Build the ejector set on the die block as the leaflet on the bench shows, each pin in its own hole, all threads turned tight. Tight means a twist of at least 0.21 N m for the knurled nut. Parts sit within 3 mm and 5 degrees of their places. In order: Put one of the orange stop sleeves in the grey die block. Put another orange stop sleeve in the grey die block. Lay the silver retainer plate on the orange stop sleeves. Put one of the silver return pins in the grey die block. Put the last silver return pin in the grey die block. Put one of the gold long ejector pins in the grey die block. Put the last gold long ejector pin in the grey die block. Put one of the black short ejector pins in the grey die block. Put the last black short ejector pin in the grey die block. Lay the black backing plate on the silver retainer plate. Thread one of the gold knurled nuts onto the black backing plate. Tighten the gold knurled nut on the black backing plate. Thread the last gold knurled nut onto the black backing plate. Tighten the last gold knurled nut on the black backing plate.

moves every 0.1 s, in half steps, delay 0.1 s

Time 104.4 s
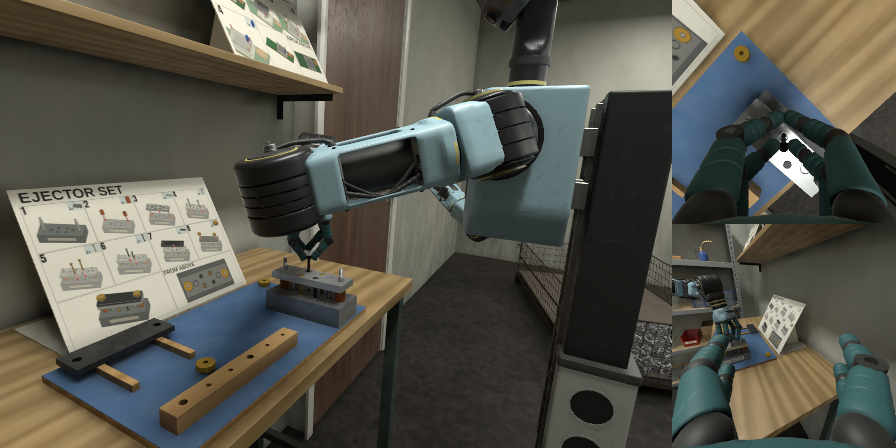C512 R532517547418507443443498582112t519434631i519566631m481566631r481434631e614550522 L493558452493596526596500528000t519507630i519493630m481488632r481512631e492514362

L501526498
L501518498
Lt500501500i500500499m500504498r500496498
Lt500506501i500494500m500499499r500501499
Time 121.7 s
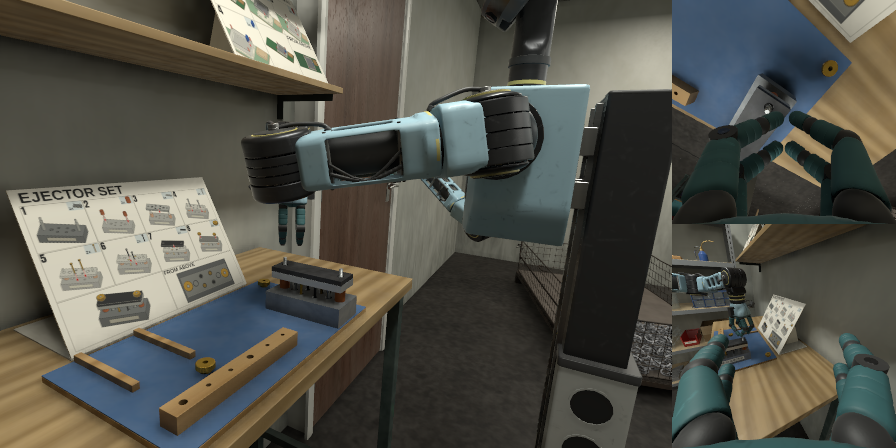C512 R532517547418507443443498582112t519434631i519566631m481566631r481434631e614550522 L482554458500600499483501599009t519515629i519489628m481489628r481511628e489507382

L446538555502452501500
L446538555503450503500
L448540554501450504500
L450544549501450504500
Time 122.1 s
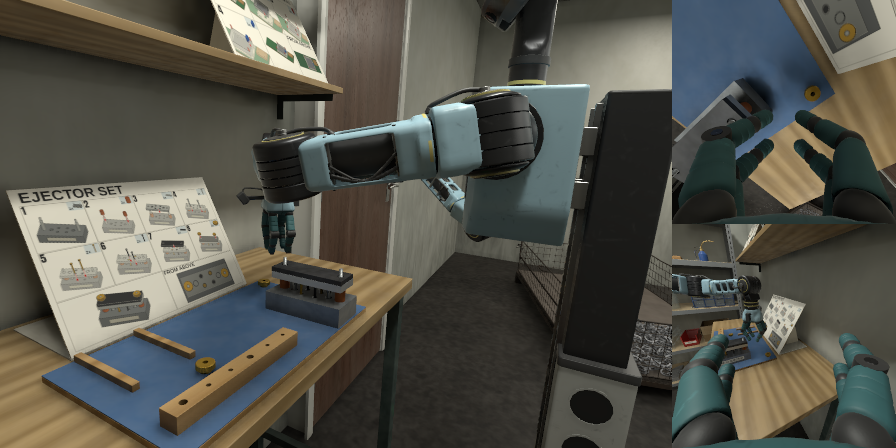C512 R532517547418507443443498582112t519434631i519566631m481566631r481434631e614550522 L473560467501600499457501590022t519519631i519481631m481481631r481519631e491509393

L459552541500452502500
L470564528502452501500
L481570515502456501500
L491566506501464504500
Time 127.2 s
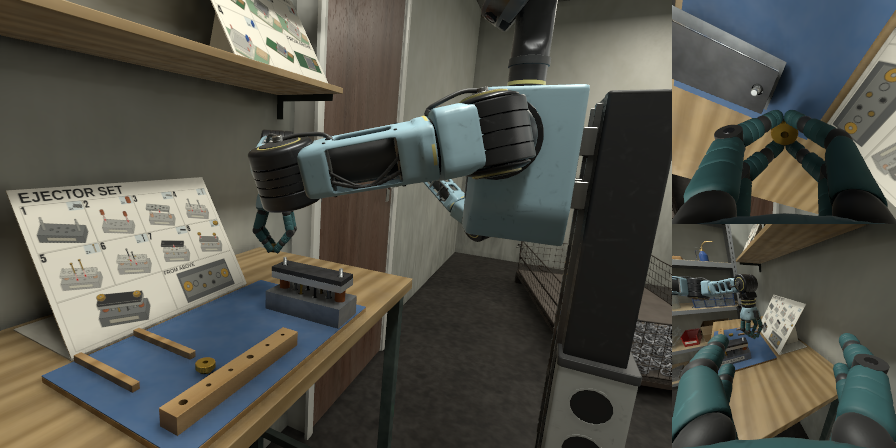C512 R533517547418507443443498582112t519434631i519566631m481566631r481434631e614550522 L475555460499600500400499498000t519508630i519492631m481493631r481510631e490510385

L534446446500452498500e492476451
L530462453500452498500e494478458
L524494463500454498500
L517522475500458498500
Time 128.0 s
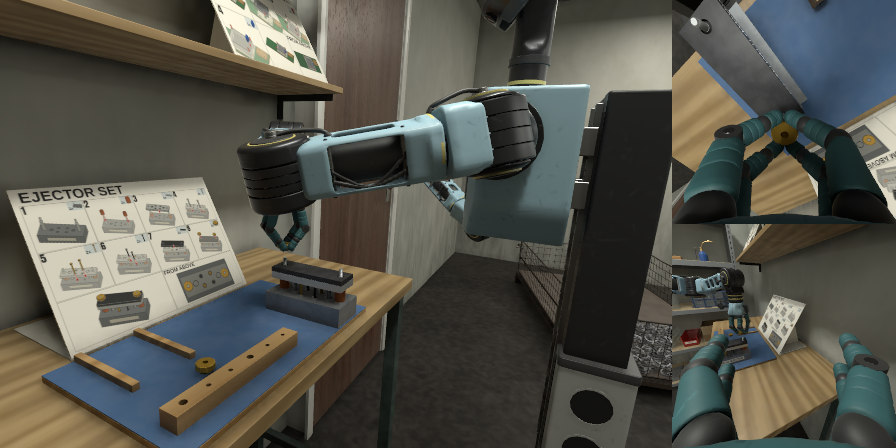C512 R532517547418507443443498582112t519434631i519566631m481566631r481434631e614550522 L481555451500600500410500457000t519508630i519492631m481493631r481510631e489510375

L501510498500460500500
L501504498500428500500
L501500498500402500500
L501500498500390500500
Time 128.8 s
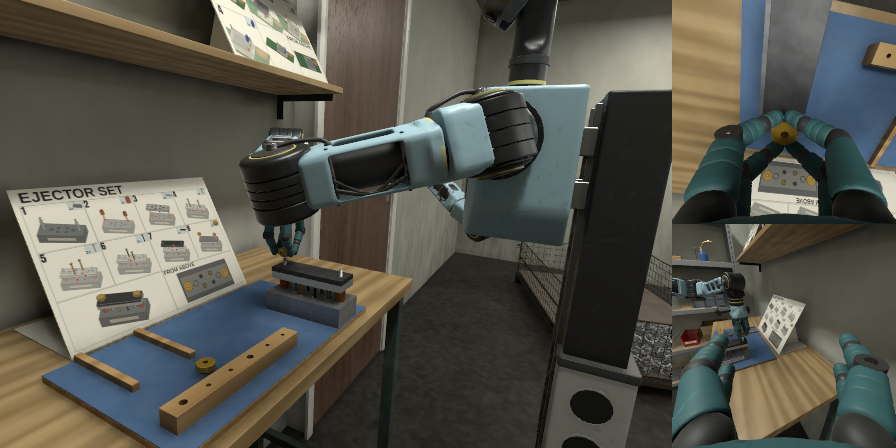C512 R532517547418507443443498582112t519434631i519566631m481566631r481434631e614550522 L481556451500600499474499403000t519508630i519492631m481493631r481510631e490513376

L501498498502466500500e526572522
L501500496500480500500
hold
hold
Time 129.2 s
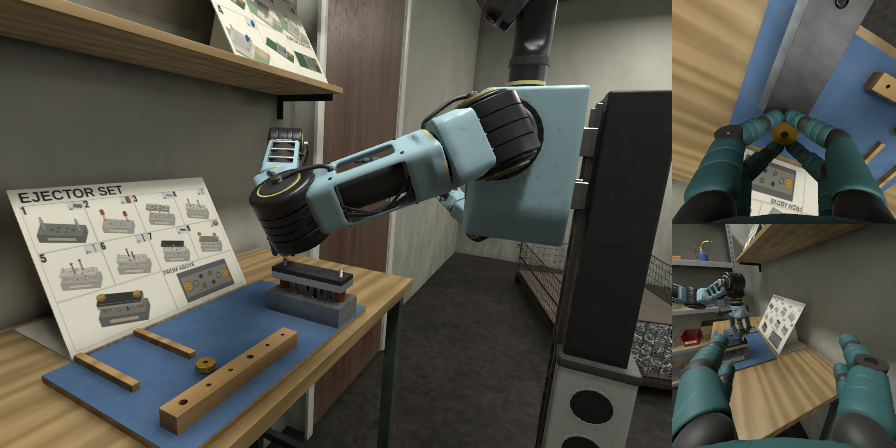C512 R532517547418507443443498582112t519434631i519566631m481566631r481434631e614550522 L481556451501600500495500400000t519508630i519492631m481493631r481510631e493522378

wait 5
L501500498
L502502500
L502504500
L502504500
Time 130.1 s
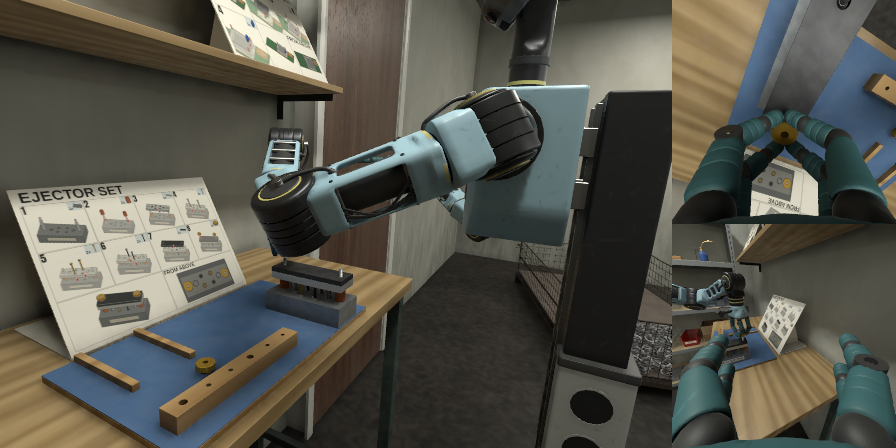C512 R532517547418507443443498582112t519434631i519566631m481566631r481434631e614550522 L481557451501600499496499400000t519508630i519492631m481493631r481510631e494523379

L501506498502500501500
L501506498
L501506498
L501506498500500500500
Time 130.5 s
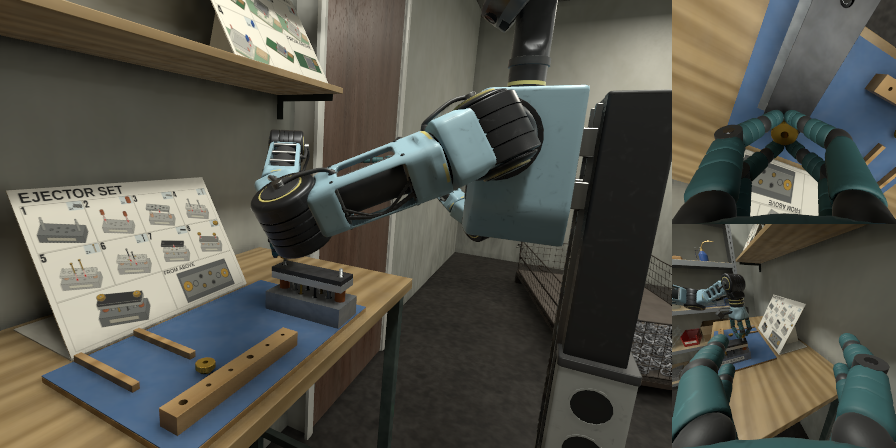C512 R533517547418507443443498582112t519434631i519566631m481566631r481434631e614550522 L481558451500600500496500400000t519508630i519492631m481493631r481509631e494524378

hold
hold
hold
hold
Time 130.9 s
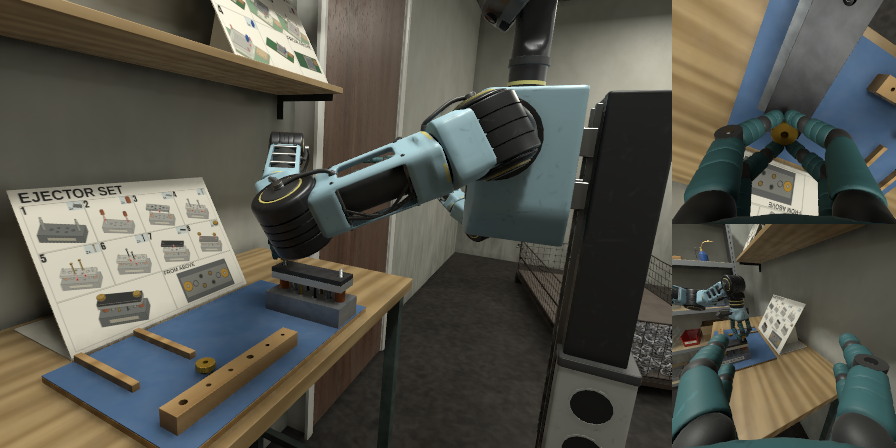C512 R532517547418507443443498582112t519434631i519566631m481566631r481434631e614550522 L481559451500600500496500400000t519508630i519492631m481493631r481509631e494524378

L501504498500504500500
L501508496500510500500
L501510496500514500500
L501508496500524500500
L501506496500558500500
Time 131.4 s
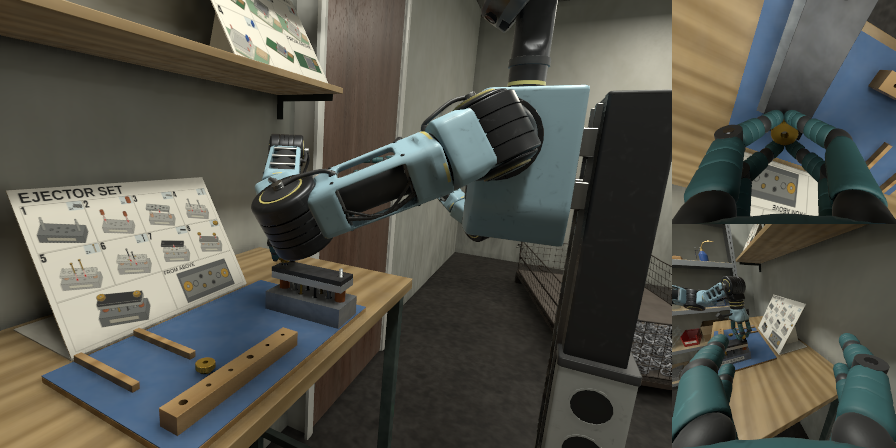C512 R532517547418507443443498582112t519434631i519566631m481566631r481434631e614550522 L481560451500600500491500400000t519508630i519492631m481493631r481509630e494524378

L501502496500598500500
L501500496500628500500e485464489
L501500496500642500500
L501500496500648500500
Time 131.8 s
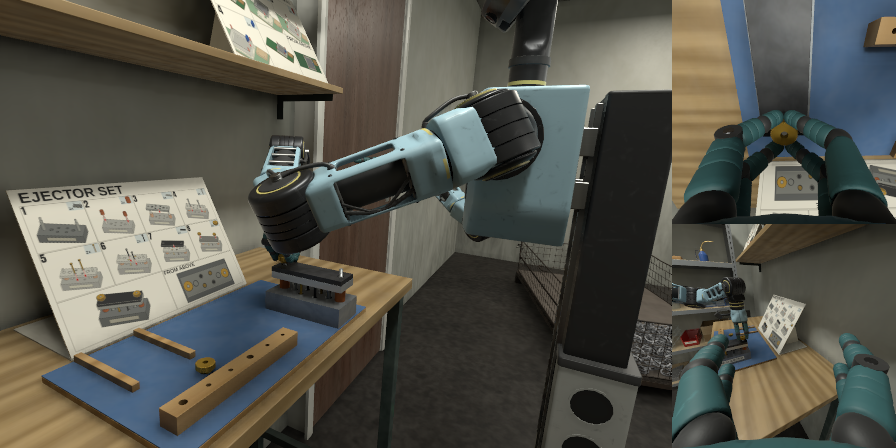C512 R533517547418507443443498582112t519434631i519566631m481566631r481434631e614550522 L481560451500600500442500418000t519507630i519492631m481493631r481509630e493522377

L501500496500650500500
L501500496500652500500
L501500496500652500500
L501500496500652500500
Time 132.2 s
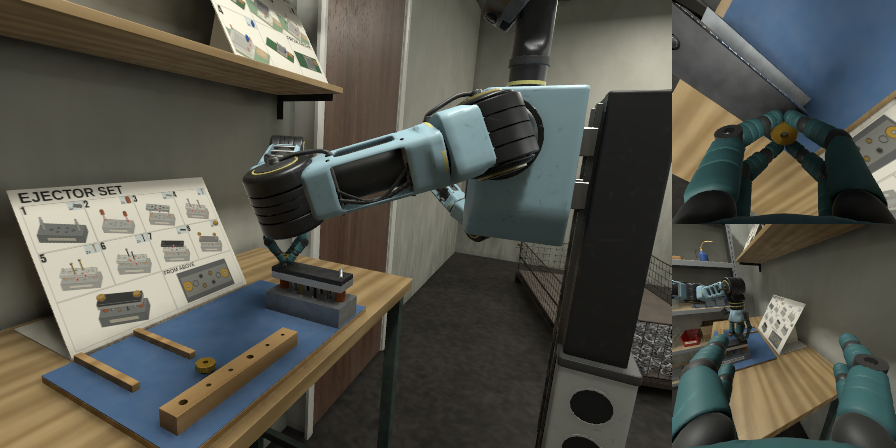C512 R533517547418507443443498582112t519434631i519566631m481566631r481434631e614550522 L481560451500600500401500487000t519508630i519492631m481493631r481509631e491517376

L501500496500652500500
L501500496500650500500
L501500496500650500500
L501500498500650500500
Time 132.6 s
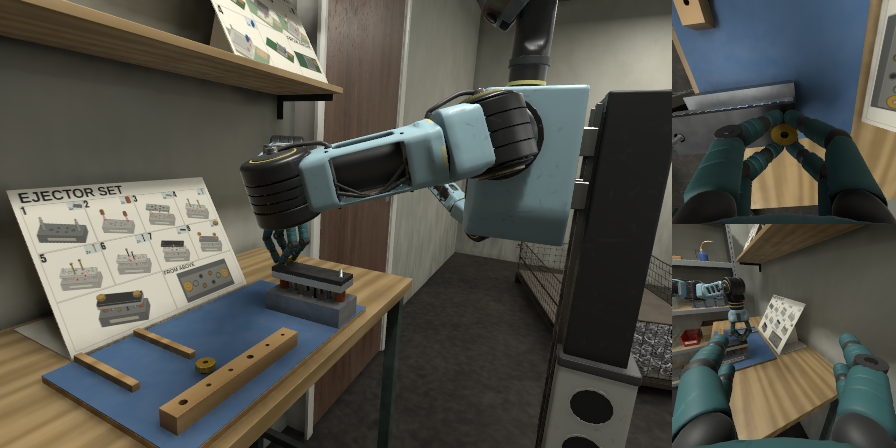C512 R533517547418507443443498582112t519434631i519566631m481566631r481434631e614550522 L481560451500600500424500565000t519508630i519492631m481493631r481509631e490514375

L500500498500652500500
L501500498500652500500
L501500498502652500500
L501500498502652500500
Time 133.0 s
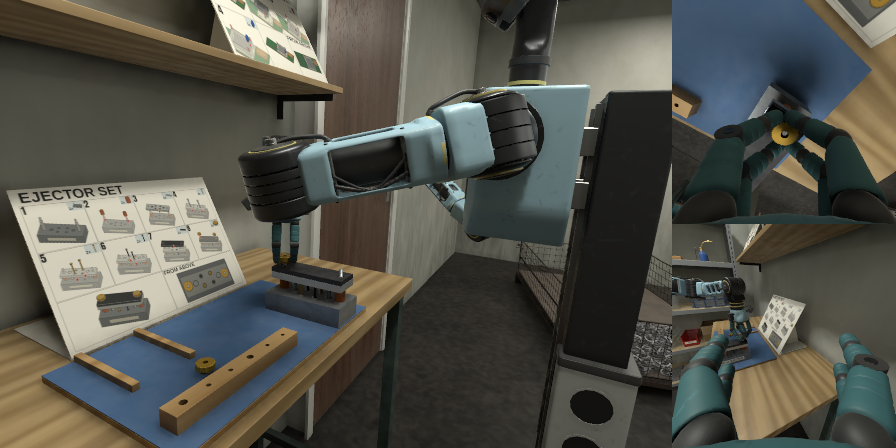C512 R532517547418507443443498582112t519434631i519566631m481566631r481434631e614550522 L481560451500600500508500600000t519508630i519492631m481493631r481509631e490511375

L501500498502652500500
L501500498500652502500
L501500498500650502500
L501500498500650500500
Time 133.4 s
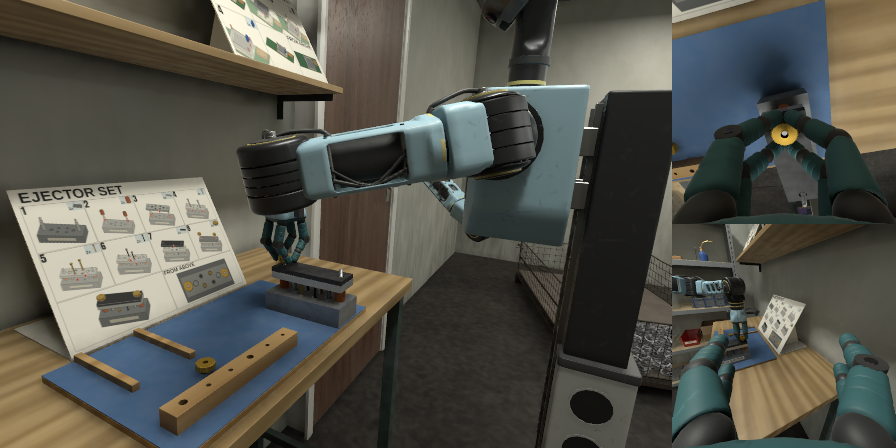C512 R532517547418507443443498582112t519434631i519566631m481566631r481434631e614550522 L481560451500600500579500561000t519508630i519492631m481493631r481509631e489509374

L501498498500652500500
L501498498500652500500
L503500497500652500500
L503500497500650500500
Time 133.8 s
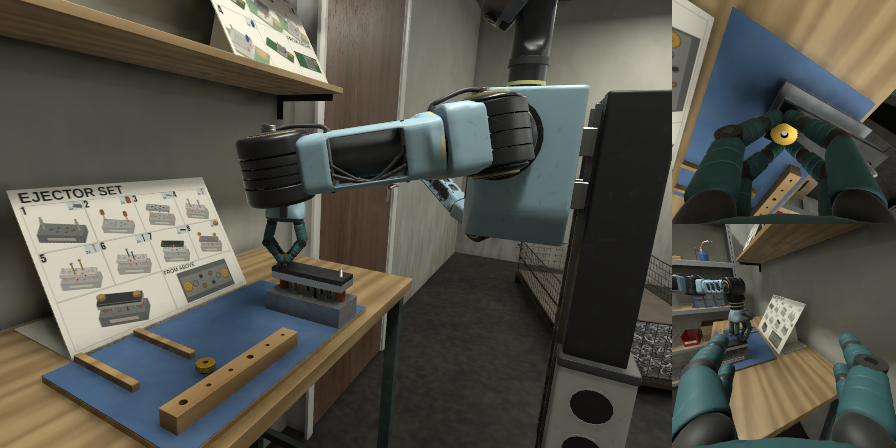C512 R532517547418507443443498582112t519434631i519566631m481566631r481434631e614550522 L481560451500600500598500482000t519507630i519492631m481493631r481509631e489508374

L501498498500650500500
L501498498500652500500
L501498496500644500500
L501498496500606500500
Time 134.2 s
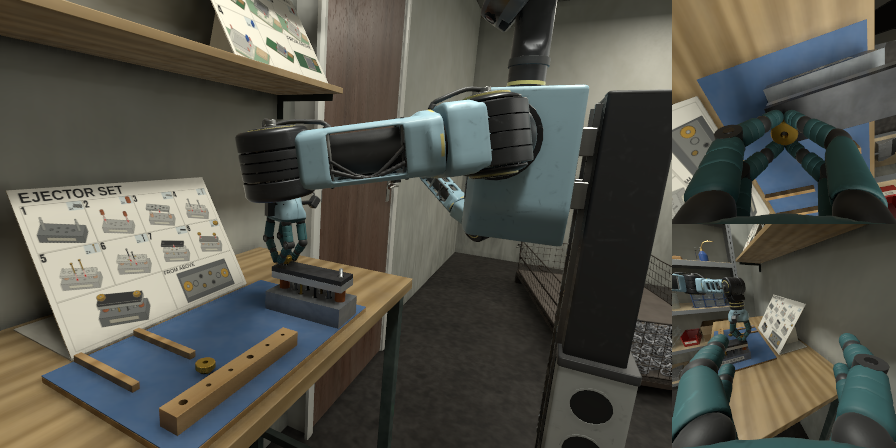C512 R532517547418507443443498582112t519434631i519566631m481566631r481434631e614550522 L481560451500600500554500416000t519507630i519492631m481493631r481509631e488506374

hold
hold
L501498496500508500500
hold
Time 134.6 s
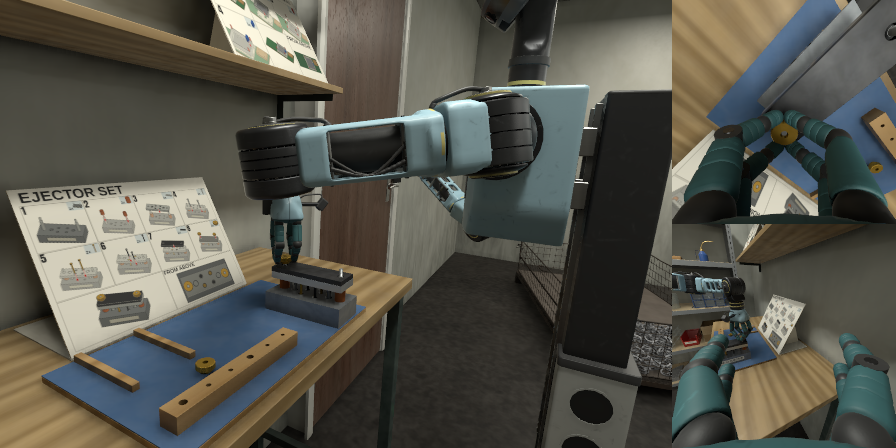C512 R533517547418507443443498582112t519434631i519566631m481566631r481434631e614550522 L481560451500600500530500405000t519507630i519492631m481493631r481509631e488506374

hold
L503498495500496500500t500495498
L503498495500484500500t500498499i500505497m500504497r500495497
L503498495500448500500t500505500i500498499m500496499r500502499
L503498495500406500500t499509501i500492500m500491500r500507500
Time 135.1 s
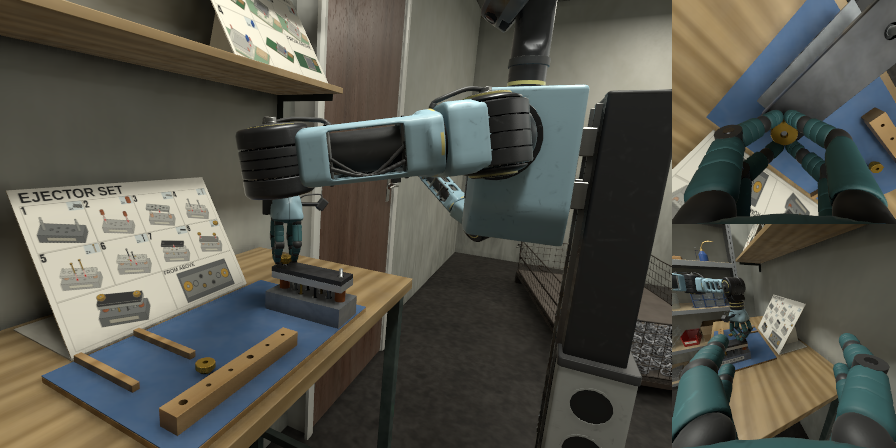C512 R532517547418507443443498582112t519434631i519566631m481566631r481434631e614550522 L481560451500600500532500405000t519508630i519491631m481492631r481509630e488506374

L501498498500374500500t499509501i500492500m500492500r500508501
L501498498500360500500i500492501m500493500r500508501
L500500498502354500500i500495501m500497501r500504501
L500500498502352500500i500499500m500499500r500501500
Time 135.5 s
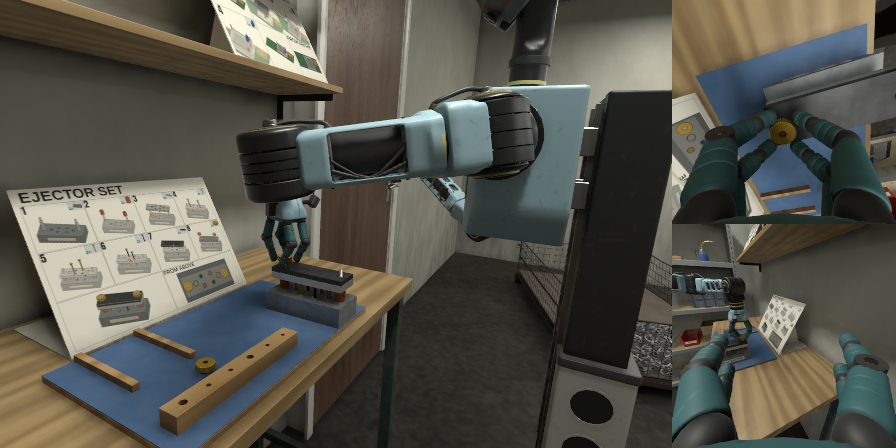C512 R533517547418507443443497582112t519434631i519566631m481566631r481434631e614550522 L481560451500600500585499447018t518517631i519483631m481483631r481517631e489507374

L501500498500352500500t500499500
L501498498500352500500t500499500i500501500
L501500498500352500500
L501500498500352500500
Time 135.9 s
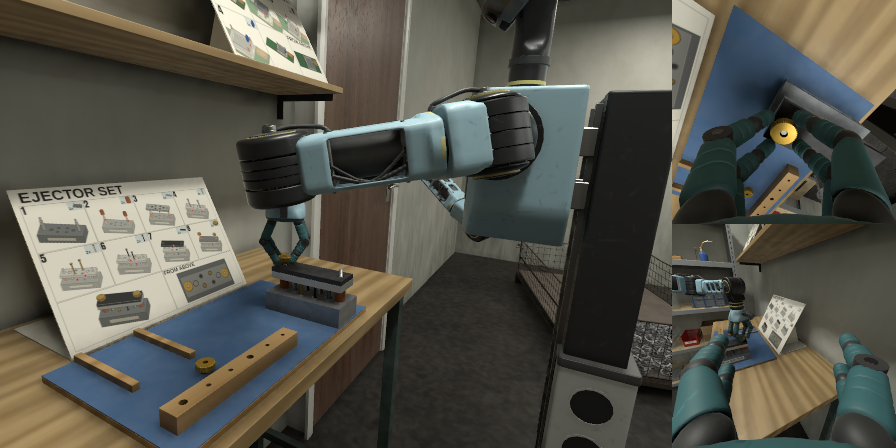C512 R532517547418507443443498582112t519434631i519566631m481566631r481434631e614550522 L481560451501600500599500515018t518517631i519482631m481483631r481517631e489508374

L501500498500352500500
L501498498500352500500
L501500498500352500500
L501498498500352500500
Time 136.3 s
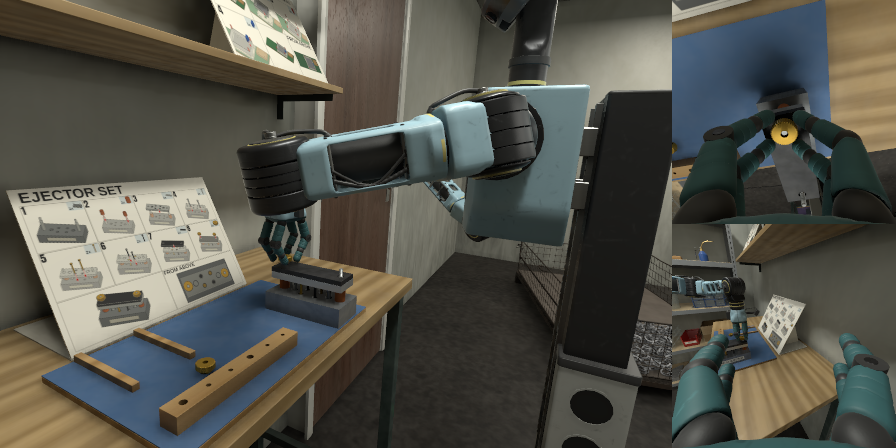C512 R532517547418507443443498582112t519434631i519566631m481566631r481434631e614550522 L481560451500600500556500583018t518517631i519483631m481483631r481517631e489510374

L501498498500352500500
L501500498500352500500
L501500498500352500500
L501500498500352500500
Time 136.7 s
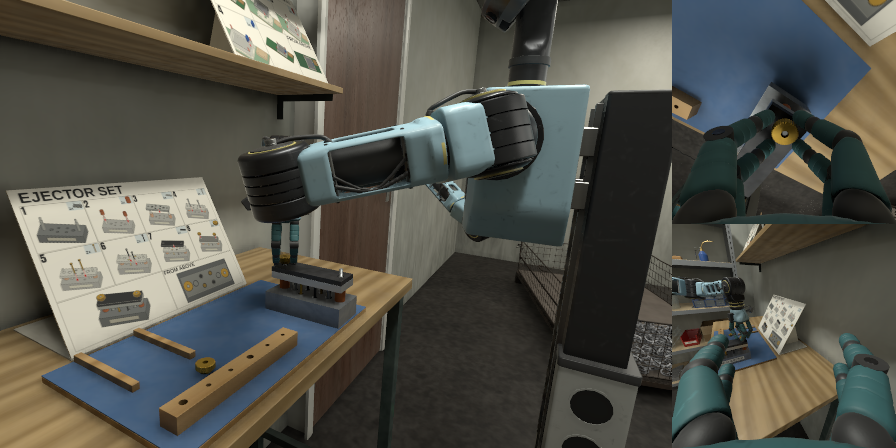C512 R532517547418507443443498582112t519434631i519566631m481566631r481434631e614550522 L481560451500600500478500598018t518517631i519483631m481483631r481517631e490512375

L501500498500352500500
L502498500500352500500
L502498500500352500500
L501498498500352500500
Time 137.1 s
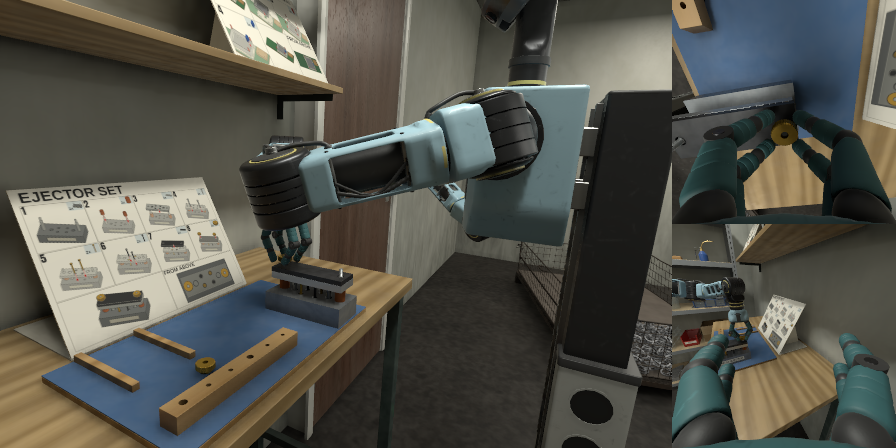C512 R532517547418507443443498582112t519434631i519566631m481566631r481434631e614550522 L481560451500600500414500551018t518517631i519483631m481483631r481517631e490515375

L501500498500352500500
L501500498500352500500
L501500498500352500500
L500498498500352500500t500495500i500505500m500504500r500496500
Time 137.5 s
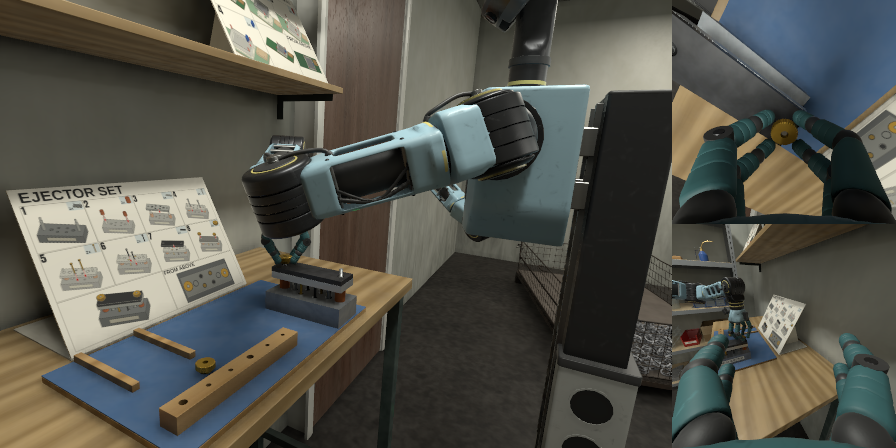C512 R532517547418507443443498582112t519434631i519566631m481566631r481434631e614550522 L481560451500600500404500472018t518517631i519483631m481483631r481517631e491517376

L501500498500352500500
L501500496500360500500t500495500i500505500m500504500r500496500
L501500498502398500500t500495500i500505500m500504500r500496500
L501500498502448500500t500495500i500505500m500504500r500496500
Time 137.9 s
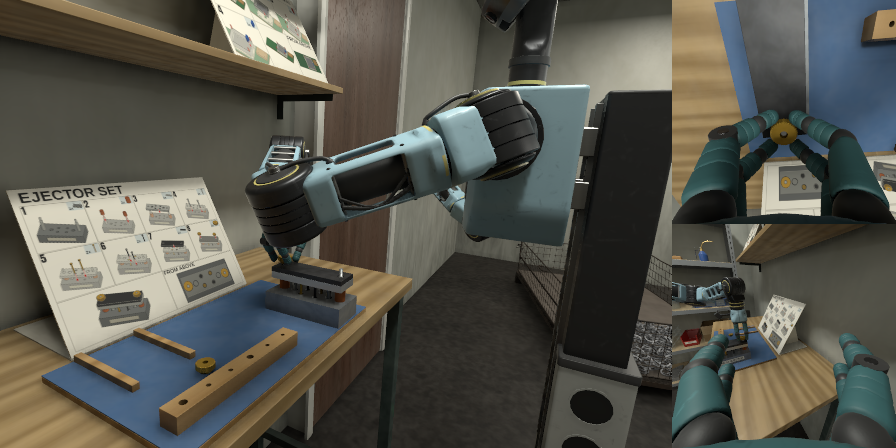C512 R532517547418507443443498582112t519434631i519566631m481566631r481434631e614550522 L481560451500600499454499411009t518512631i519487631m481486631r481514631e492520377

L501498498500522500500t501500500i500501500m500499500r500496500
L501498498500582500500t500498499i500503499m500504499r500497499
L500500498500624500500t500495497i500508496m500509496r500493496
L501500498500642500500t500494497i500510495m500510496r500491496
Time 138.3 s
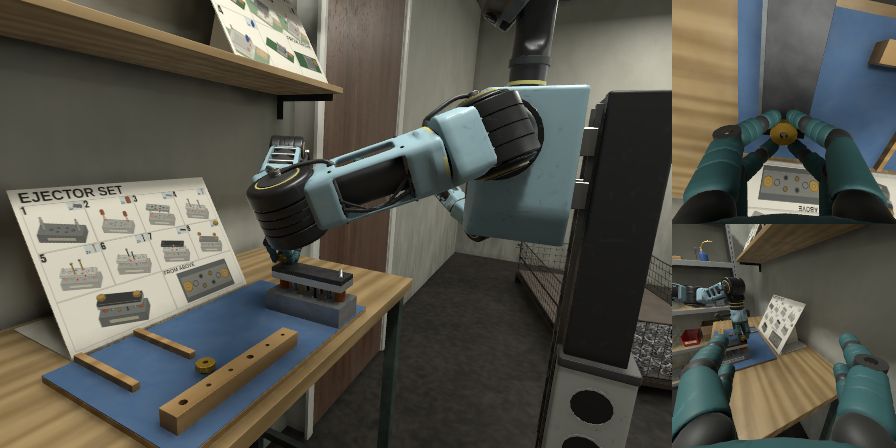C512 R532517547418507443443498582112t519434631i519566631m481566631r481434631e614550522 L481560451500600500459500409004t519510631i519489631m481487631r481512631e492520377

L501498498500648500500t500495498i500510496m500509496r500490496
L501498498500650500500t499495498i500510496m500509496r500490496
L501498498500652500500t499495498m500510496
L501498498500652500500t499494498i500510496r500490496
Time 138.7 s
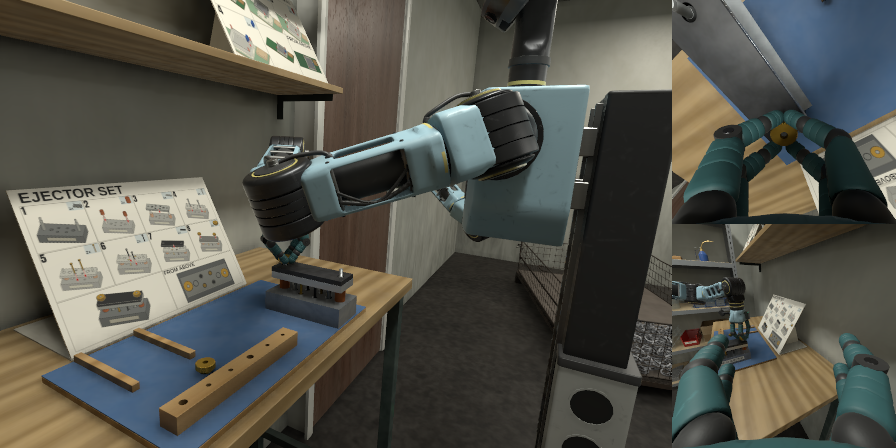C512 R532517547418507443443498582112t519434631i519566631m481566631r481434631e614550522 L481561451500600500403500475000t519507630i519493630m481491630r481509630e491517376

L501498498500652502500
L501498498500652500500i500510495
L501498498500652500500
L501498498500652500500
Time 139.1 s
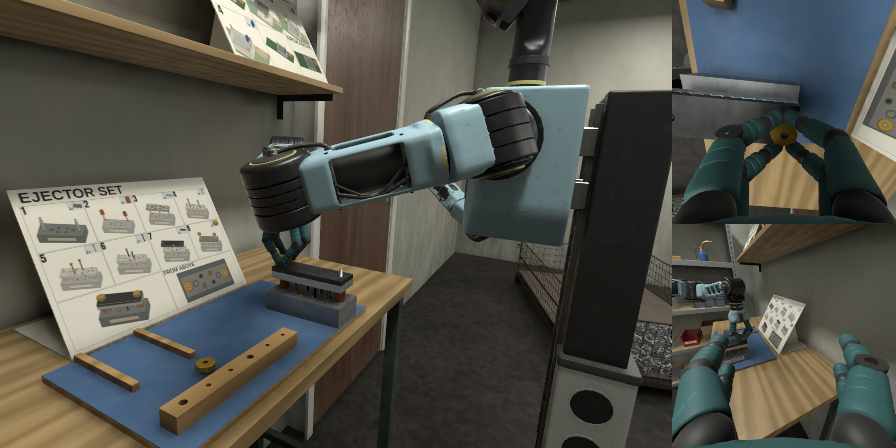C512 R532517547418507443443498582112t519434631i519566631m481566631r481434631e614550522 L481561451500600500411500546000t519506630i519493630m481491630r481509630e490514375

L501498498500650500500
L501498498500650500500
L501498498500652500500
L501498498500652500500
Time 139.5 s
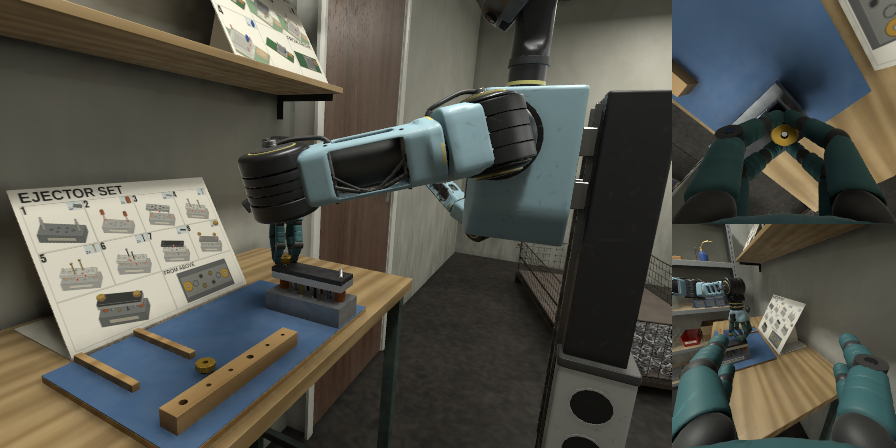C512 R532517547418507443443498582112t519434631i519566631m481566631r481434631e614550522 L481561451500600500475500597000t519506630i519493630m481491630r481509630e490512375

L503498497502652500500
L503498497502652500500
L503498497500652500500
L503498497500652500500
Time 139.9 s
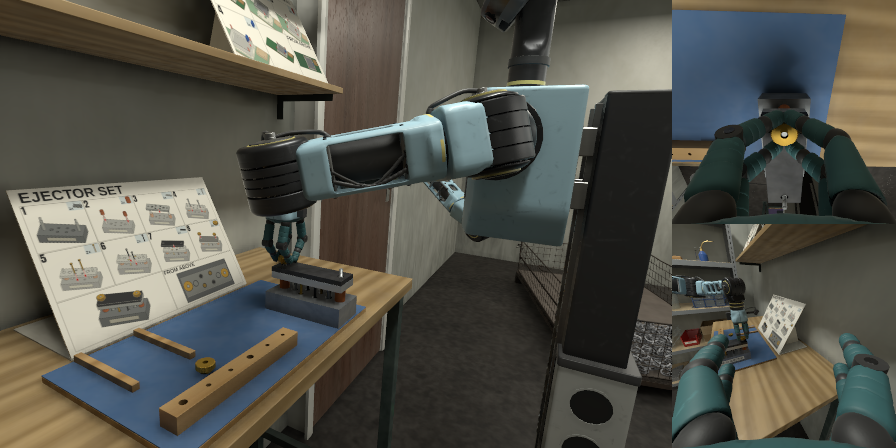C512 R532517547418507443443498582112t519434631i519566631m481566631r481434631e614550522 L481561451500600500564500577000t519506630i519493630m481491630r481509630e489510374

L503498497500650500500
L503498495500650500500
L503498495500650500500
L501498496500652500500
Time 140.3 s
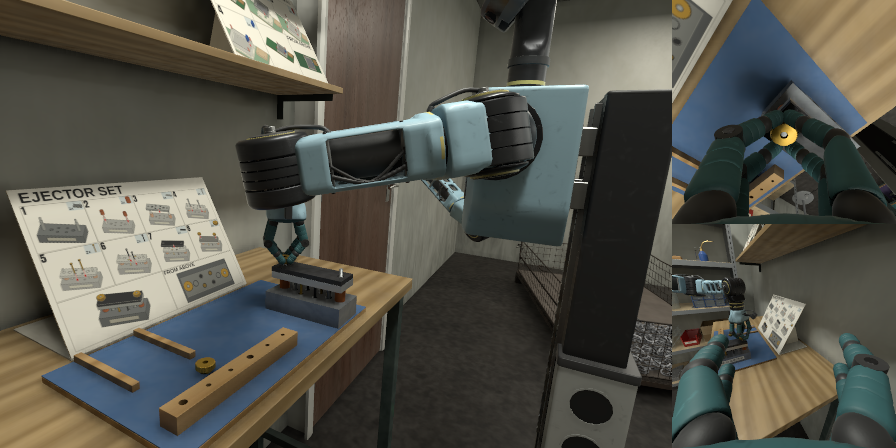C512 R532517547418507443443498582112t519434631i519566631m481566631r481434631e614550522 L481561451500600500600500505000t519506630i519493630m481491630r481509630e489508374

L501498496500652500500
L501498496500652500500
L501498496500652500500
L501498496500644500500
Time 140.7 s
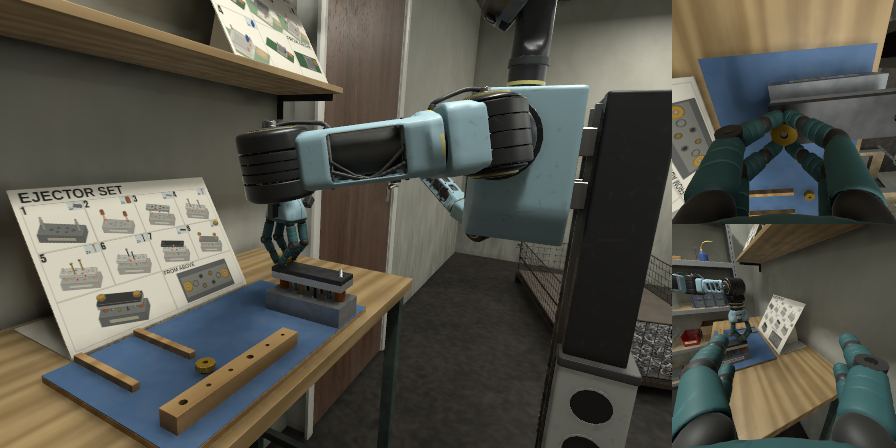C512 R533517547418507443443498582112t519434631i519566631m481566631r481434631e614550522 L481561451500600500571500429000t519506630i519493630m481491630r481509630e488506374

L501498496500604500500
L501498496500560500500
hold
hold
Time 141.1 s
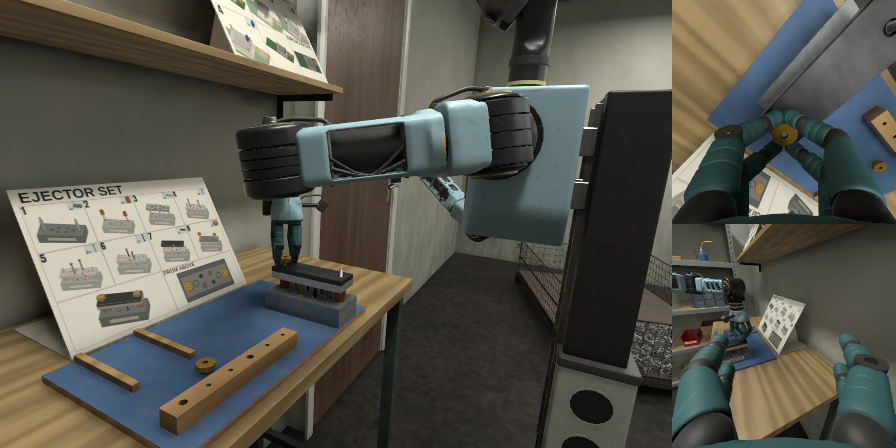C512 R533517547418507443443498582112t519434631i519566631m481566631r481434631e614550522 L481561451500600500525500403000t519506630i519493630m481491630r481509630e488506374

hold
hold
L501498496500496500500
L501498496500484500500t499499498i500506497m500505497r500495497
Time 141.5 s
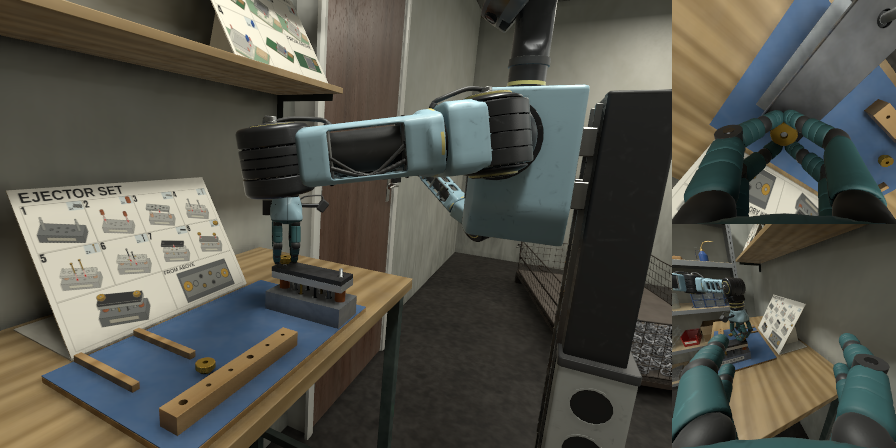C512 R533517547418507443443498582112t519434631i519566631m481566631r481434631e614550522 L481561451500600500521500402000t519506630i519493630m481491630r481509630e488506374

L501498496500446500500t499506501i500497500m500498500r500502500
L501498496500404500500t499510501i500491501m500493501r500508501
L501498498500372500500t499510501i500490501m500493501r500509501
L501498498500356500500t500507501i500491501m500493501r500508501
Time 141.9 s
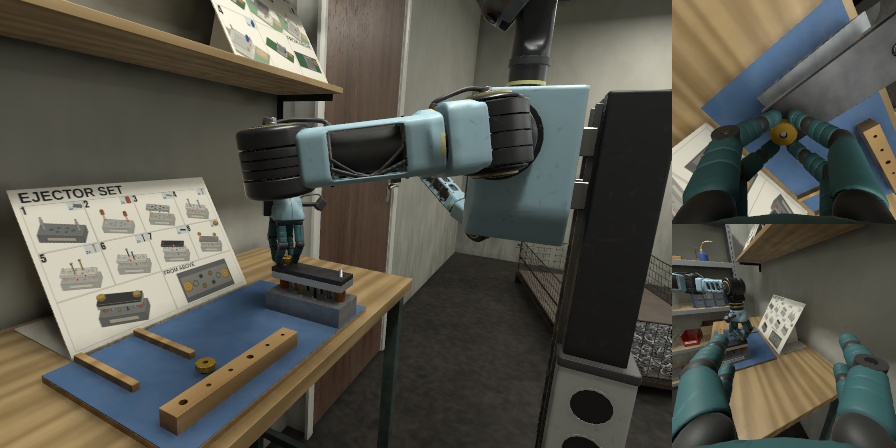C512 R533517547418507443443498582112t519434631i519566631m481566631r481434631e614550522 L481561451500600500550499414009t519513631i519488630m481487631r481513630e488506374

L501500498500352500500t500503501m500497501r500504501
L501500498500350500500i500499500m500499500r500501500
L501498498500350502500t500499500
L501498498500350502500r500499500
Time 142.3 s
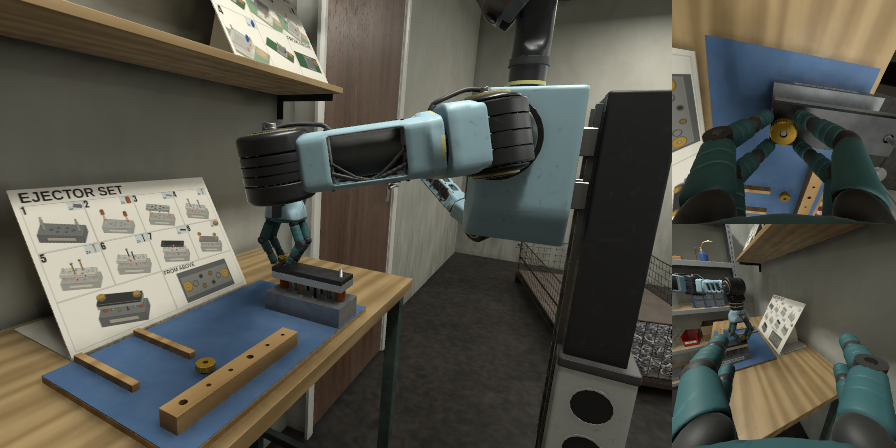C512 R532517547418507443443498582112t519434631i519566631m481566631r481434631e614550522 L481561451500600500599499488020t518518632i519482631m481483631r481518631e489508374

L501498498500350502500i500501500
L501500498502350500500
L501500498502350500500
L501498498502350500500
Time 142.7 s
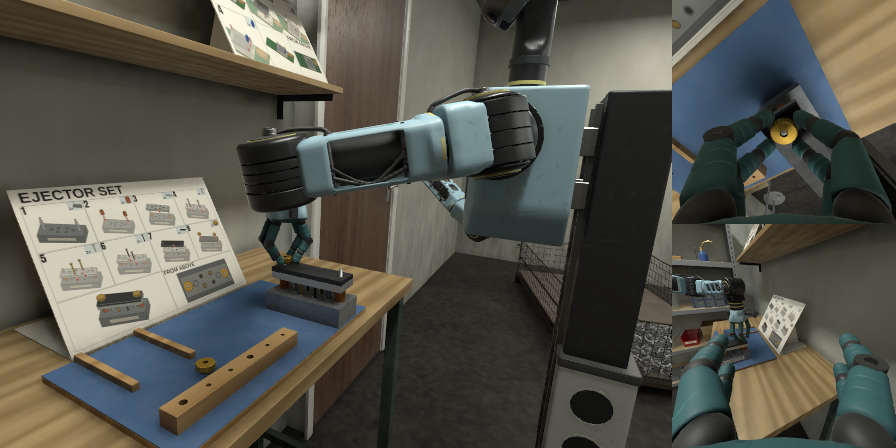C512 R532517547418507443443498582112t519434631i519566631m481566631r481434631e614550522 L481561451500600500576500565018t518517631i519483631m481483631r481517631e489510374

L501498498500348500500
L501500498500348500500
L501500498500350500500
L501500498500350500500
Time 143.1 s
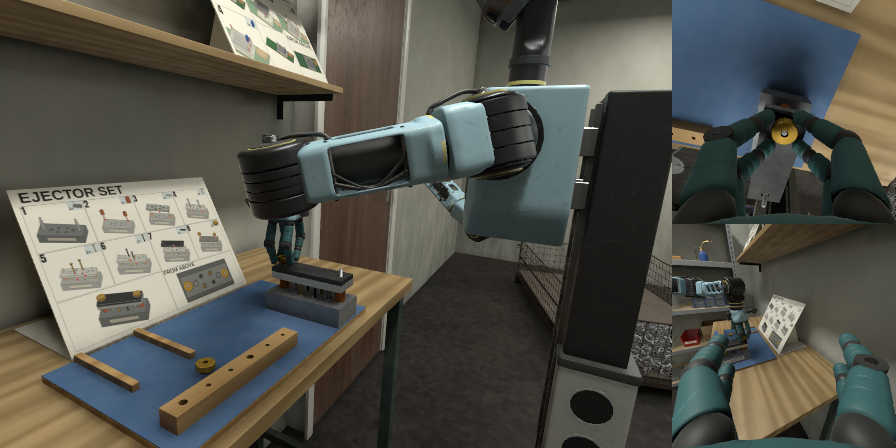C512 R532517547418507443443498582112t519434631i519566631m481566631r481434631e614550522 L481561451500600500503500600018t518517631i519483631m481483631r481517631e490512374

L501500498500350500500
L501498498500350500500
L501498498500350500500
L501498498500350500500
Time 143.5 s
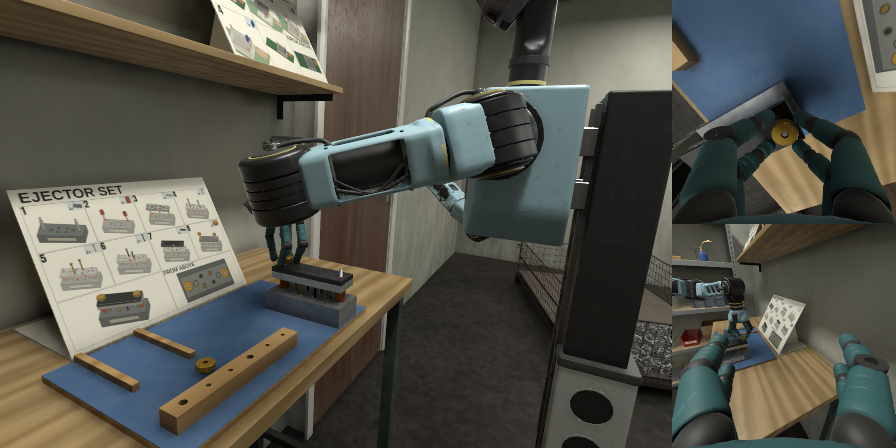C512 R532517547418507443443498582112t519434631i519566631m481566631r481434631e614550522 L481561450500600500428500570018t518517631i519483631m481483631r481517631e490514375

L501500498500350500500
L501500498500350500500
L501500498500350500500
L501498498500350500500
